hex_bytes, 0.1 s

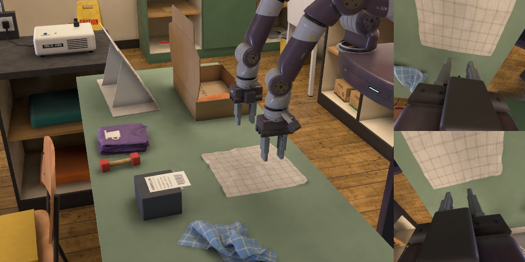R 150 698 1406, -1 100 0, -97 -1 -26, 38. L 210 698 1179, -1 100 0, 97 1 25, 38. Base. Camera 815, 0 47 89, 100 1 0

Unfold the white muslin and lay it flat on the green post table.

8067A580980080080099C7FD85980480080080097F800800800
